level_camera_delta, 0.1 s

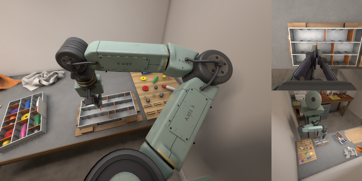R -169 374 285, -3 99 12, 97 0 25, 2. Base. Head -14 46. Camera 1261, 0 72 69, 100 0 0

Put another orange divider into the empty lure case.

R500505497500500500498 B500500500 E500500
